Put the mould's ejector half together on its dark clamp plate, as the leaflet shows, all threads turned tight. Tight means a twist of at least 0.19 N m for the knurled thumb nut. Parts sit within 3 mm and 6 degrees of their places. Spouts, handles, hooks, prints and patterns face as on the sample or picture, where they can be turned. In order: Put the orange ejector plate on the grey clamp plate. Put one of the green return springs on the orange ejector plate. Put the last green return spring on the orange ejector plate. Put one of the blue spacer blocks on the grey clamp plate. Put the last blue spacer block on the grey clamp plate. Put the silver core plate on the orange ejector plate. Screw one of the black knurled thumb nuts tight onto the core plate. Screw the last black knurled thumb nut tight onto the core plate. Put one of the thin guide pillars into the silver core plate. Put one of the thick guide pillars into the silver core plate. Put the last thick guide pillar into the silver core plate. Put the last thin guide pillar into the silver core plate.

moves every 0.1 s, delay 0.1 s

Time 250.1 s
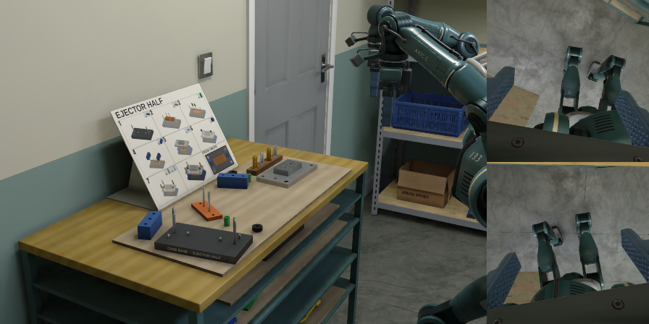C520 R594603681500600500528500596110e661574703 L586599598499600501528499596110e626581545

hold
R500498500 L500498500
R500494500e500494500 L500494500e500494500
R500488500e500486500 L500488500e500487499
R500482500e500481500 L500482500e500481500
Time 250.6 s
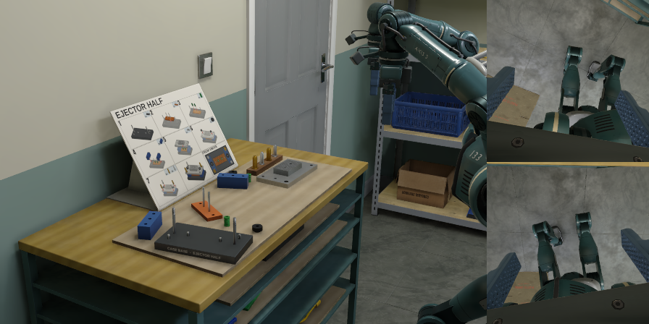C520 R594601681500600500528500596110e661573703 L586597598500600501528499596110e626580546

R500477500e499480499 L500477500e500479502
R500474500e498480498 L500473500e500478503
R500476500e499480499 L500476500e500478502
R500479500e500480500 L500480500e500479500
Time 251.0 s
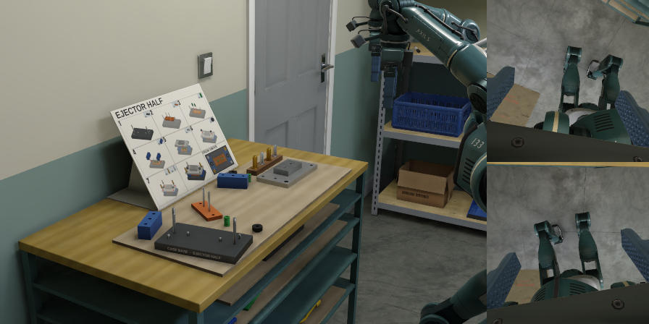C520 R594590681500600500529500596110e661564702 L586587598499600501528499596110e626571546

R500481500e500480500 L500481500e500480500
R500481500e500480501 L500481500e500480499
R500481500e500479501 L500480500e500480499
R500480500e500479500 L500480500e500480499
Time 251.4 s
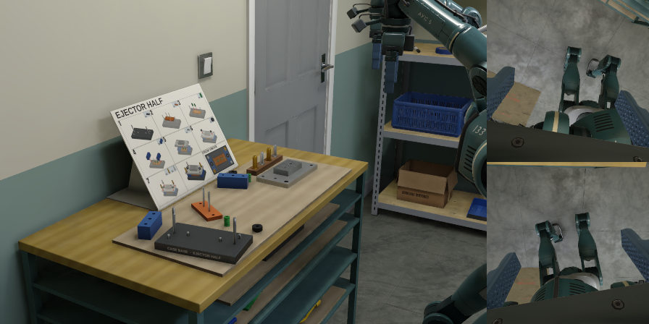C520 R594582681500600500528500596110e660556702 L586578598499600501528499596110e626562546

R500480500e500479500 L500480500e500480500
R500478500e500480500 L500479500e500479500
R500480500e500479500 L500480500e500480500
R500480500e500479500 L500479500e500479500
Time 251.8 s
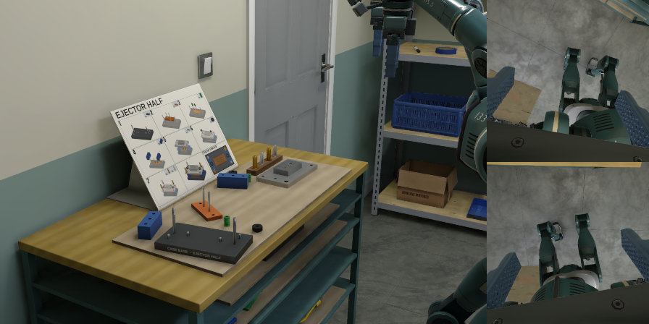C520 R594571681500600500529500596110e661544702 L586568598499600501528499596110e626551546

R500480500e500479500 L500480500e500479500
R500480500e500479500 L500480500e500479499
R500483500e501479501 L500483500e500481497
R500488500e502482502 L500489500e500484496
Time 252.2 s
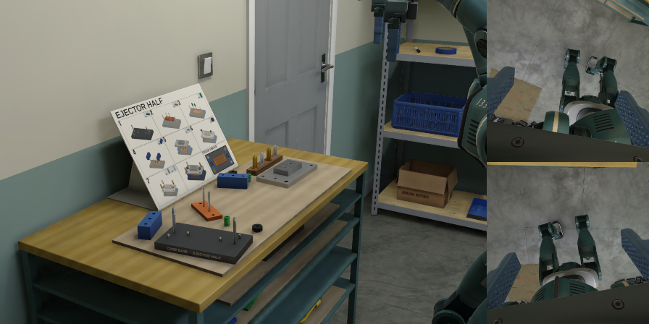C520 R594564681500600500528500596110e661537702 L586560598499600501528499596110e626544546

L500496500
hold
hold
hold
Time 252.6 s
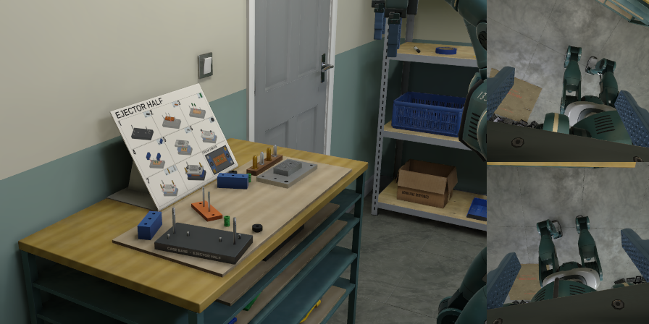C520 R594562681500600500528500596110e661533703 L586559598500600501528499596110e626540545

hold
L500499500
B501502500
B502504499
B503507498
